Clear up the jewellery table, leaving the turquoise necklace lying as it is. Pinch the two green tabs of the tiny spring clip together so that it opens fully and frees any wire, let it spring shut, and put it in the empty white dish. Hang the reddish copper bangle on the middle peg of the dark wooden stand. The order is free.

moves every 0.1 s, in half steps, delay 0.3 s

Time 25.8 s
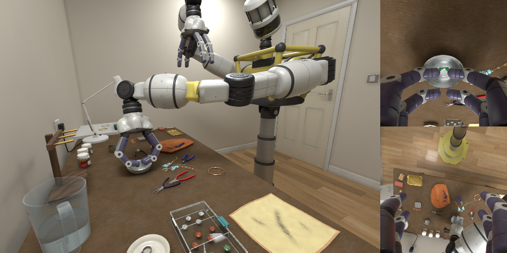C514 R507469528500600500560500420202t529383735i529616735m471616735r471384735e500428637 L443588431513596476589500546018t529522711i529478710m471480709r471520709e549507435

hold
L500498500
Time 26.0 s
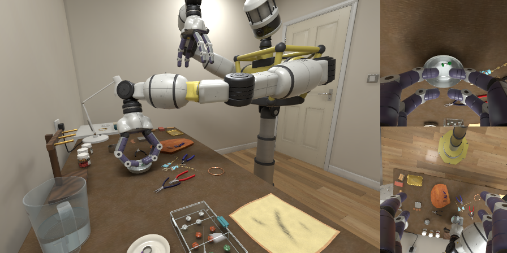C514 R507469528500600500560500420202t529383735i529616735m471616735r471384735e500428637 L443588431513596476589500546025t529526711i529475710m471476710r471524709e549507435

L500494500m500499500
L500488500
L500484500
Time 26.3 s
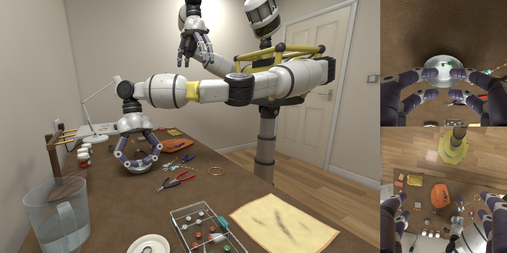C514 R507469528500600500560500420202t529383735i529616735m471616735r471384735e500428637 L443588431513596476589500546026t529526711i529475711m471475710r471525710e549507435

L499470502
L501456506500498500500
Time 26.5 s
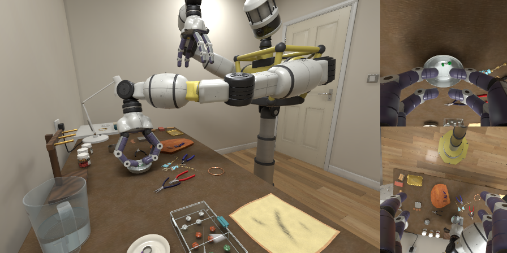C514 R507469528500600500560500420202t529383735i529616735m471616735r471384735e500428637 L443587431513596476589500546026t529526711i529475711m471475710r471525710e549506435

L518442506502492501500
L542440505503484502500
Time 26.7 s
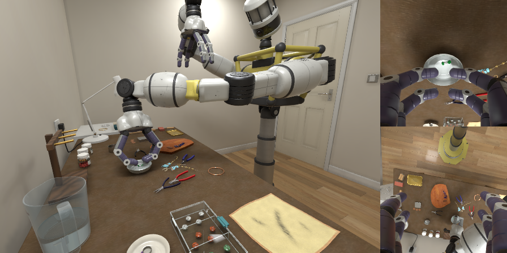C514 R507469528500600500560500420202t529383735i529616735m471616735r471384735e500428637 L443585431513596476589500546026t529526711i529475711m471474710r471525710e549505434

L568454498505476504500
L588472495506468505500e565500396
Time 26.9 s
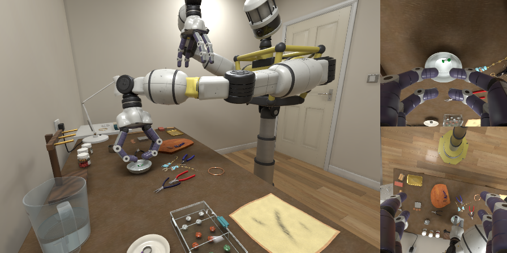C514 R507469527500600500560500420202t529383735i529616735m471616735r471384735e500428637 L443581432512596476589500546026t529526711i529475711m471474710r471525710e549503434

L597490493509466505500e570480392
L602496494510464503500e572462399
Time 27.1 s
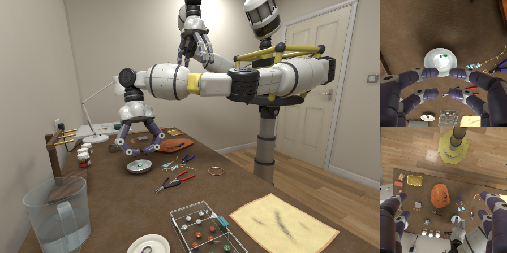C514 R507469528500600500560500420202t529383735i529616735m471616735r471384735e500428637 L449573433511597477585503553026t529526711i529475711m471474710r471525710e555503421

L605498493513464503500e580452402
L602500494514464501500e581456414
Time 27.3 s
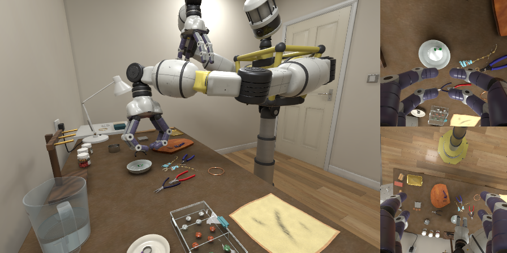C514 R507469527500600500560500420202t529383735i529616735m471616735r471384735e500428637 L459571432509597478578507563026t529526711i529475711m471474710r471525710e564501408

L600500492516464500500e578482427
L602500494514464501500e583502430
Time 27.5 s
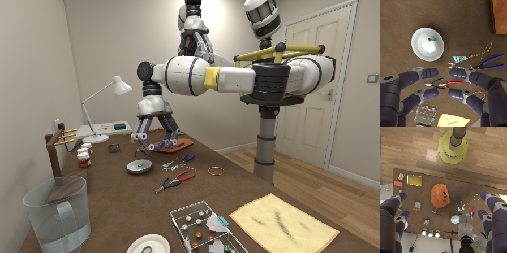C514 R507469528500600500560500420202t529383735i529616735m471616735r471384735e500428637 L467570432508598480571508570026t529526711i529475711m471474710r471525710e568499402

L600500492513466503500
L605502493512466501500
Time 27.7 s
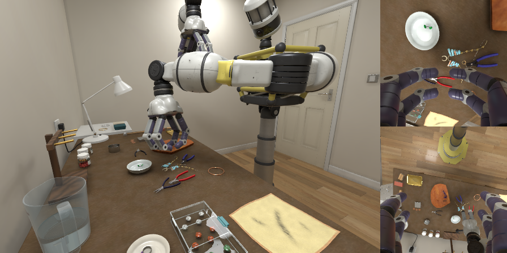C514 R507469528500600500560500420202t529383735i529616735m471616735r471384735e500428637 L481570431507599485558509581026t529526711i529475711m471474710r471525710e582493388

L602500494512466501500
L602502496512466501500
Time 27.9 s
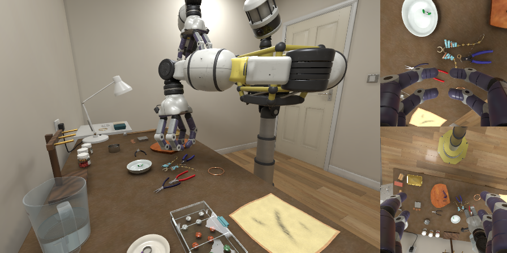C514 R507469528500600500560500420202t529383735i529616735m471616735r471384735e500429637 L492570431505599489546508588026t529526711i529475711m471474710r471525710e593494380

L601514495512466501500
L595530493510468500500
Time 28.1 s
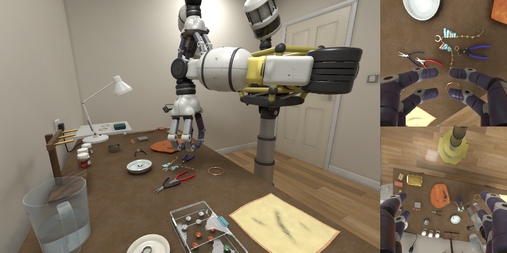C514 R507469527500600500560500420202t529383735i529616735m471616735r471384735e500429637 L501570430504600491537507593026t529526711i529475711m471474710r471525710e598494376

L573548494508476499500
L548562497506484499500
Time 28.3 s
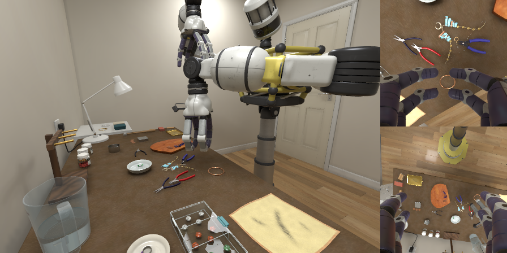C514 R507469528500600500560500420202t529383735i529616735m471616735r471384735e500429637 L512570430502600494525505597026t529526711i529475711m471474710r471525710e609496370

L524562499504492498500
L507550501e504514501
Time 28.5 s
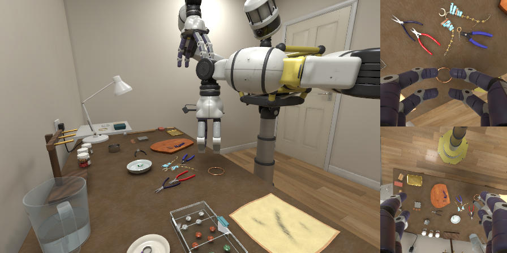C514 R507469528500600500560500420202t529383735i529616735m471616735r471384735e500429637 L524574429499600498510502599026t529526711i529475711m471474710r471525710e623499364

L503532500e499504502
hold
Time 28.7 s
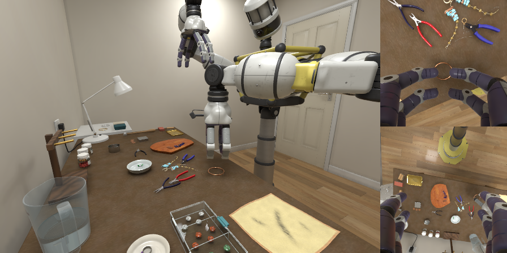C514 R507469528500600500560500420202t529383735i529616735m471616735r471384735e500429637 L528581429499600499505501600026t529526711i529475711m471474710r471525710e627501363

hold
hold
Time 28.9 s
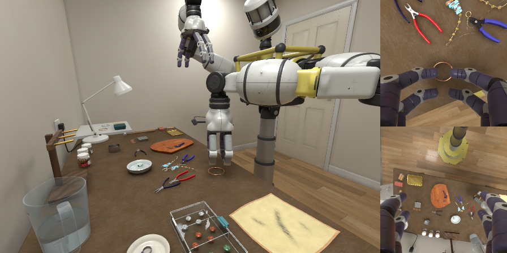C514 R507468528500600500560500420202t529383735i529616735m471616735r471384735e500428637 L529586429500600500505500600026t529526711i529475711m471474710r471525710e627502363

L496506499t500502500i500497500m500498500r500503500
L492514497t500511503i500486507m500486507r500515507
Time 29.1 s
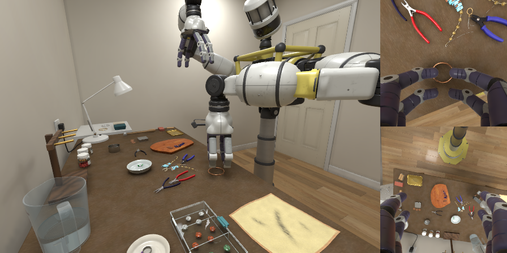C514 R507469528500600500560500420202t529383735i529616735m471616735r471384735e500428637 L529587429500600500505500600026t529526711i529475711m471474710r471525710e627502363

L492522497t500515509i500485509m500485509r500516509
L494524498r500512508
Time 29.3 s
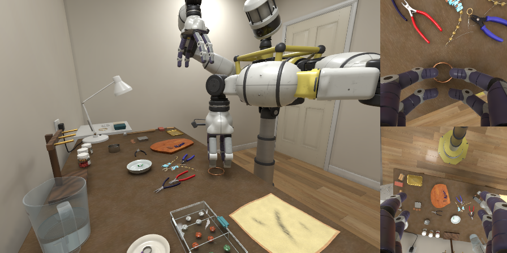C514 R507469528500600500560500420202t529383735i529616735m471616735r471384735e500428637 L529587429500600500505500600026t529526711i529474711m471474710r471525710e627502363

L496524499i500495503
L497520500t500504503
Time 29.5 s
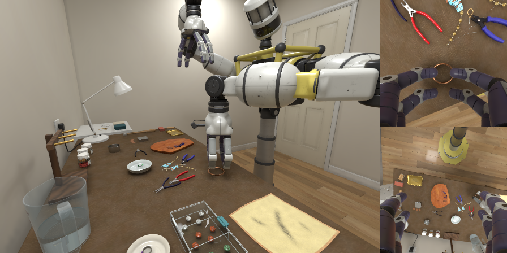C514 R507469528500600500560500420202t529383735i529616735m471616735r471384735e500428637 L528589428500600500505500600040t529533713i529467715m471467714r471533714e626503364

L500512500t500500501
Lt500500499
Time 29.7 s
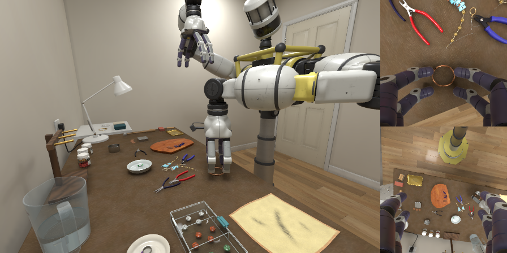C514 R507469528500600500560500420202t529383735i529616735m471616735r471384735e500428637 L527591428501600500505500600055t529541719i529460719m471460719r471541719e626504364

Lt500500499
hold
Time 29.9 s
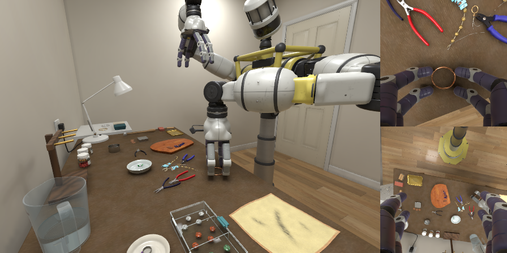C514 R507469528500600500560500420202t529383735i529616735m471616735r471384735e500428637 L527593428501600500505500600057t529542720i529459719m471459719r471541720e625505364

Lt500497497i500505491m500505491r500495491
L500510500t500495491
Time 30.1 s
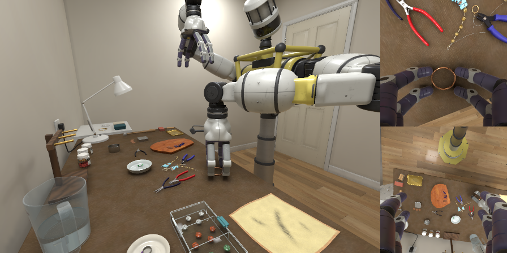C514 R507469528500600500560500420202t529383735i529616735m471616735r471384735e500428637 L527594428500600500505500600056t529541720i529459719m471459719r471541720e626505364

L500520500i500504493m500504493r500495493
L500516500i500504498m500503498r500496498
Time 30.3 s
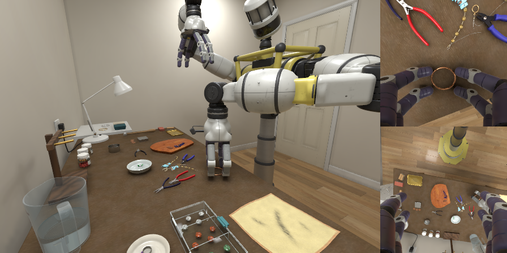C514 R507469528500600500560500420202t529383735i529616735m471616735r471384735e500428637 L527594428500600500505500600056t529541719i529459719m471459719r471541720e626505364

Lt500499499i500504501m500505500r500495500
L500504500t500499500i500499500r500500499
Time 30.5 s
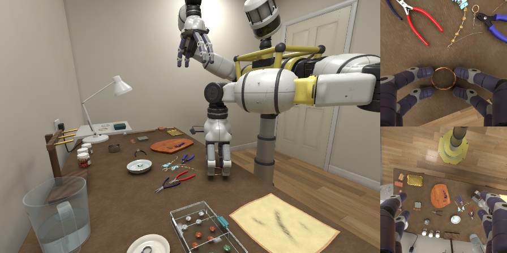C514 R507469528500600500560500420202t529383735i529616735m471616735r471384735e500428637 L527595428500600500505500600047t529537713i529464711m471464711r471536711e626505364

Lt500496500m500505500
R500500500 Lm500501500r500502500
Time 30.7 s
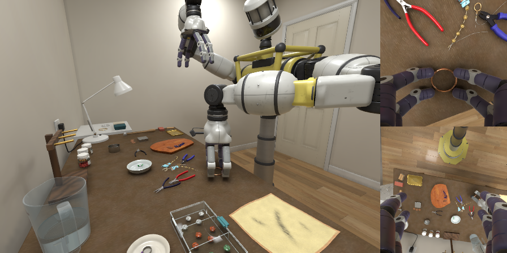C514 R507469528500600500560500420202t529383735i529616735m471616735r471384735e500428637 L527596428500600500505500600045t529536710i529465710m471465710r471535711e626506364

Lt500499500i500501500r500499500
Lt500499499i500505499m500503499r500496499
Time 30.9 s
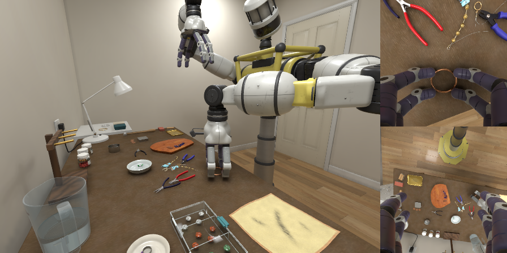C514 R507469528500600500560500420202t529383735i529616735m471616735r471384735e500428637 L527596428500600500505500600044t529535711i529466710m471468711r471534710e626506364

Lt500498498i500506498m500505498r500495498
L500500500t500497499i500505499m500506498r500495499
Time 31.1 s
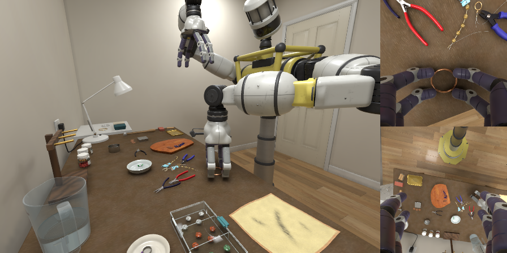C514 R507469528500600500560500420202t529383735i529616735m471616735r471384735e500428637 L527596428500600500505500600044t529534711i529464710m471469711r471535710e626506364

L500494500
L500486500
